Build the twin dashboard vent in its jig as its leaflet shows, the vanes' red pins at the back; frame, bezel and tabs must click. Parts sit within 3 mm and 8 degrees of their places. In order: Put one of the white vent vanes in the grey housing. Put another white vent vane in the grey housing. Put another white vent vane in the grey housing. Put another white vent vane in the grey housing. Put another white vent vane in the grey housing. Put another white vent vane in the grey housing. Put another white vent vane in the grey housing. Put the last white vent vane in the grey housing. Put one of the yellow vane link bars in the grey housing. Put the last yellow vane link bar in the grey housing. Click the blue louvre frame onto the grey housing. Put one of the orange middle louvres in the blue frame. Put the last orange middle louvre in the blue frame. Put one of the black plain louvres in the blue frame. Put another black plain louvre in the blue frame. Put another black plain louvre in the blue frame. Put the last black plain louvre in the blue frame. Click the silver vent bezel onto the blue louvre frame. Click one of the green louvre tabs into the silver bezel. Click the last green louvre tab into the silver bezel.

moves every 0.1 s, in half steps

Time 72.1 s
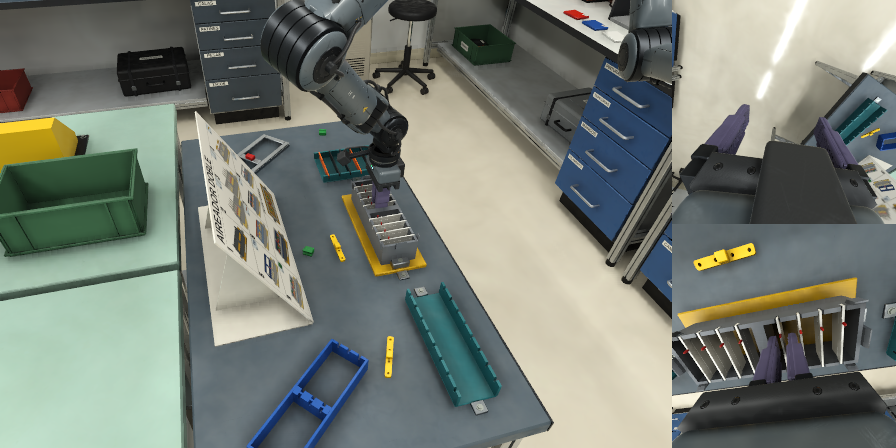C542 R529681468500600500474500597014e492565415 L649621400500600500417500444094e657594485

R500480500
R499468499500510500500
R496464496500524500500
R493466493500534500510
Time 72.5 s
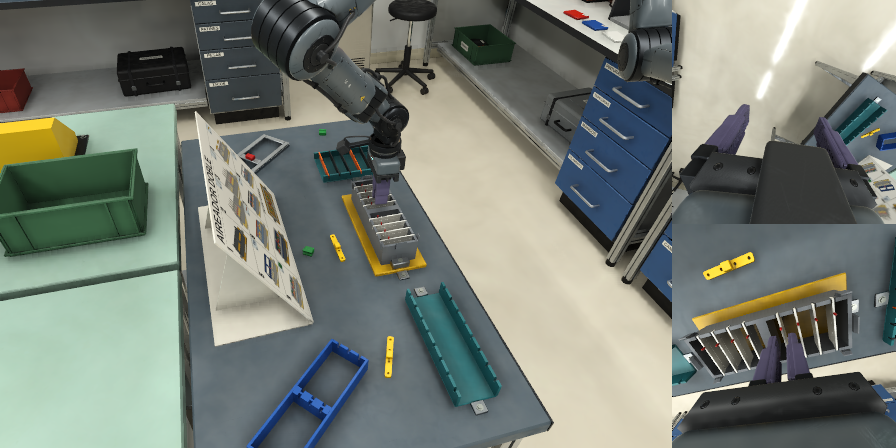C542 R529675468500600500483500598014e489561415 L649621400500600500417500444094e657594485

R491472492500538500500
R488480489500538500500
R481488485500536500500
R477496480500536500500
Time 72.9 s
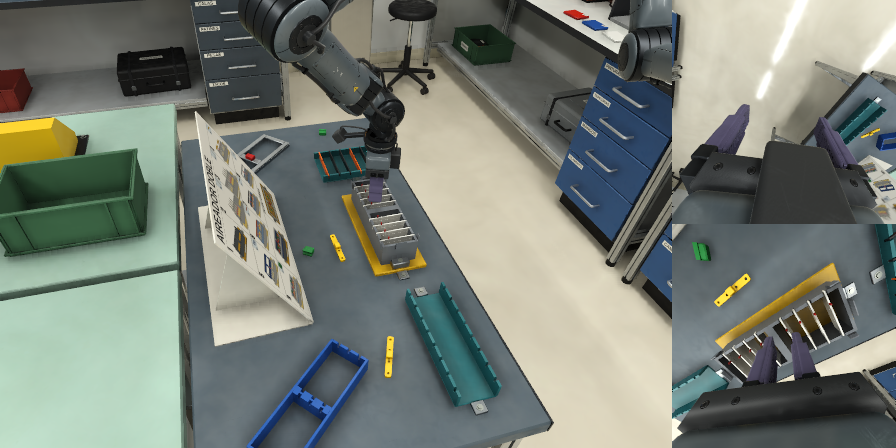C542 R525670465500600500515500599024e485554415 L649621400500600500417500444094e657594485

R474502477500536500500
R472508474500536500500
R469512471500538500500
R468514472500538500500
